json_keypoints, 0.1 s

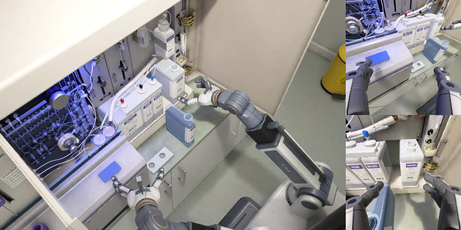R 616 -72 246, 86 -1 -51, -1 -100 1, 85, tips 0 -51 145, 12 51 147, -12 51 147. L 477 322 295, 73 -40 -55, -51 -86 -5, 126, tips 0 75 145, 12 -74 147, -12 -74 147. Camera 128 508 1208, 40 -39 -83, -72 -70 -1
{"right": {"points": [512.6, -71.1, 307.6, 616.1, -19.8, 245.8, 615.5, -125.0, 247.0], "thumb": [0.0, -51.3, 145.3], "index": [11.5, 51.2, 146.5], "middle": [-11.5, 50.9, 146.8]}, "left": {"points": [389.5, 369.8, 360.7, 440.3, 258.8, 291.2, 514.4, 384.5, 297.9], "thumb": [0.0, 75.1, 145.4], "index": [11.5, -74.1, 146.5], "middle": [-11.5, -74.1, 146.5]}}

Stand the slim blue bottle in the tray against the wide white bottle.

{"right": {"points": [481.8, -40.1, 314.2, 578.2, 11.6, 242.2, 577.7, -93.3, 242.7], "thumb": [0.0, -51.2, 145.3], "index": [11.5, 50.6, 146.6]}, "left": {"points": [389.8, 369.8, 360.6, 440.6, 258.8, 291.1, 514.6, 384.5, 298.0]}}
